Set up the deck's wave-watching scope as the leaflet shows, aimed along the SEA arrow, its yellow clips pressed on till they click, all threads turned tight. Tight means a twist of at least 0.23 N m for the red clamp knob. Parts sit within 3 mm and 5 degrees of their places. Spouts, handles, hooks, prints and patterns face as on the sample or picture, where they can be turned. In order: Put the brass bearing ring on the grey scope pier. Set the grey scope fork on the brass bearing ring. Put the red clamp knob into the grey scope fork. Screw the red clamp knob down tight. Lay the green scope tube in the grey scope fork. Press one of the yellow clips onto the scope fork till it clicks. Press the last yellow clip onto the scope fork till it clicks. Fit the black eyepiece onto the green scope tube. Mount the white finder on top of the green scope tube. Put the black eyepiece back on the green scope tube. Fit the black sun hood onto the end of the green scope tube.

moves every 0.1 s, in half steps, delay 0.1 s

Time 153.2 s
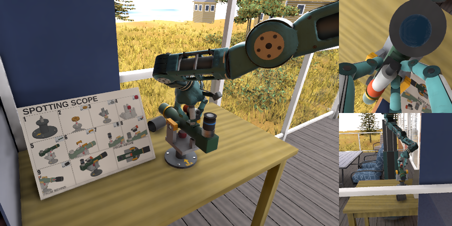C527 R524596424516595526419527449030t500466652i516509652m484509653e554521370

R502500498t500502499
Rt500504500m502499499
R500500500502500502500
R500498500505498507500
R502496498508498513500
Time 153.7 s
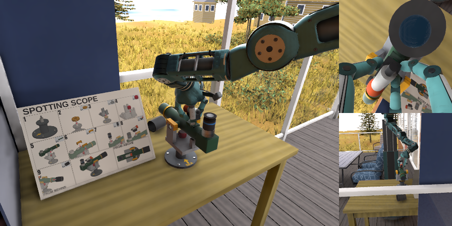C527 R524596424515595527418527449029t500467653i515509652m486508653e557527368

R504494497510498515500t500501500i500500502m498501500
R504494497515496518500i499499501m497502499
R504496497518494523500t500501499i499499501m496502499
R504500497515494520500m499501500
Ri501500500m501499501
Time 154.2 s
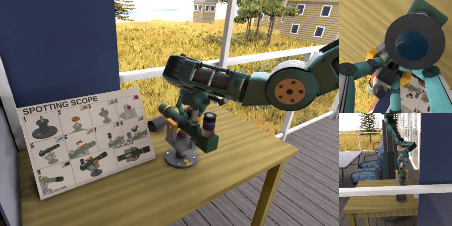C527 R524595424498592538416519449030t500468652i515509653m482510652e569545360

Rt500499500
Rm502499500
hold
hold
hold
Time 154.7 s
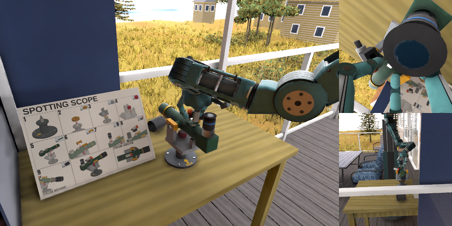C527 R524595424496592540417519448030t500467652i515509653m484509653e570546360

R501460494
R500430490498500502500
R499446492
R502482498
hold
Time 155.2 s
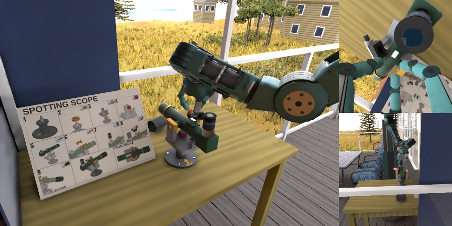C527 R524585422495592539416517448030t500467652i515509653m484509653e570546359

hold
hold
hold
R501474516498490512500t500502501i512507500m489507500
R503452532496482525500t500496501i516510500m484509500
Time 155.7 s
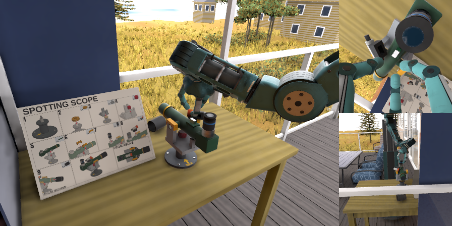C527 R524585423494592539417517447030t500467652i516509653m484509653e571546360

R515452540495478531500t500490501i519511500m481511500
R525466541495476531500t500485500i518510500m482510500
R536476537497476529500t500487500i514508500m486508500
R546482531496476527500i509505499
R552488522496476527500
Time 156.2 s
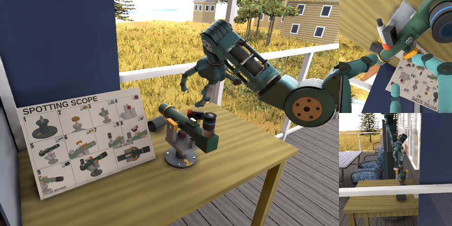C527 R529574433462587531428493431078t500452653i541523653m459523653e585553364

R559494517497476529500
R566498508497476529500
R571498499497476529500
R569498489495476531500
R564498484493478532500
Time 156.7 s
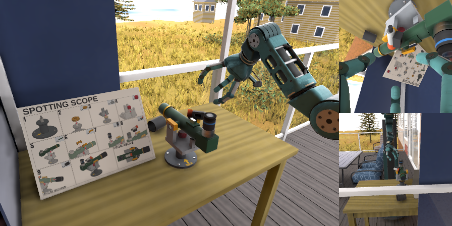C527 R545572434435575516450474417083t500451653i543525652m457525653e604561362

R558498481493480530500
R553494479491480530500
R547492480491478530500
R544488485493478530500
R542488485493476530500
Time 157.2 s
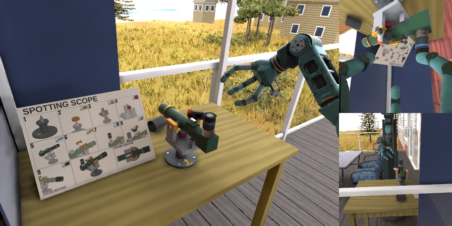C527 R559570429416554497476458412083t500451653i543525652m457525653e616564358

R540488485493476530500
R538490484493478532500
R540494482493478532500
R541496477495480531500
R540498473495482533500
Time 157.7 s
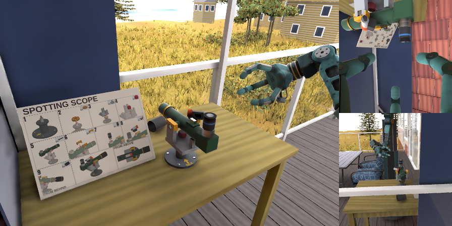C527 R570567424407528476507450413083t500451653i543525652m457525653e622563359

R542500471495484533500
R544502469496486535500
R544500469495484533500
R542498471497482529500
R528498483499488518500
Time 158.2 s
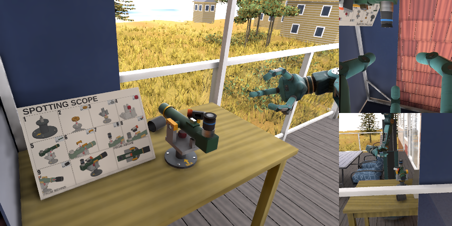C527 R580566416407501464532453418083t500451653i543525652m457525653e626563358

hold
hold
hold
hold
hold
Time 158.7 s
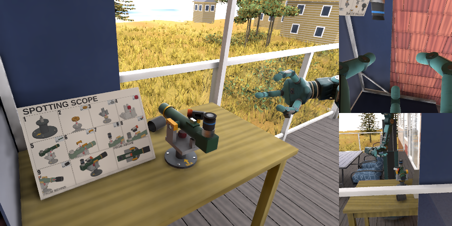C527 R584566414409493459540456420083t500451653i543525652m457525653e627563359

hold
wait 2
R498498500 B503500500
B513500500
B527500500
R497504507 B541500500
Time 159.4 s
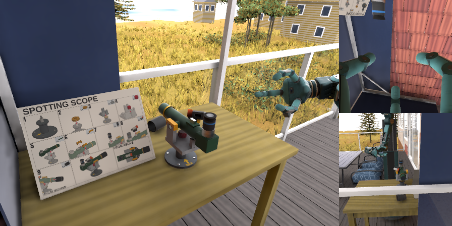C527 R583565416409493459540456419083t500451653i543525652m457525653e624563364

B552500500
B559500500
B562500500
B561500500
B556500500
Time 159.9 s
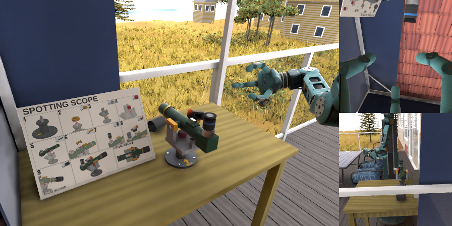C527 R566566442409493459540455420083t500451653i543525652m457525653e608563390

B548500500
B537500500
B525500500
hold
hold
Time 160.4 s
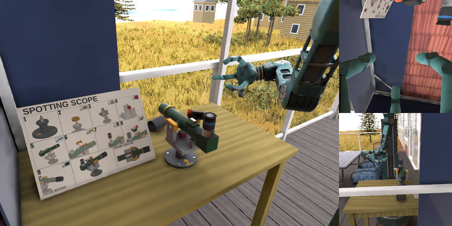C527 R555566460409493459540455420083t500451653i543525652m457525653e599563405

hold
hold
hold
hold
hold
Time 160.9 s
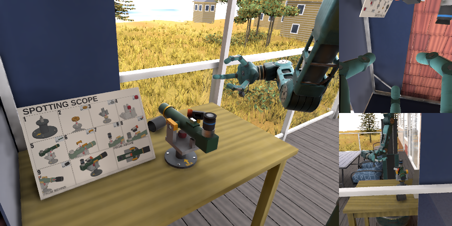C527 R556566458409493459540456420083t500451653i543525652m457525653e599563404

hold
hold
hold
R500506500e500506500
R498520502e500518500
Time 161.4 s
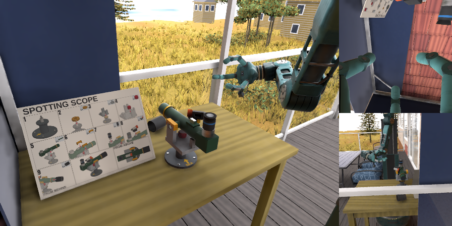C527 R556566458409493459540456420083t500451653i543525652m457525653e599563404

R498534502e500534500
R500544500e500542500
R500552498e500544500
R500550500e500542500
R500544500e500542500
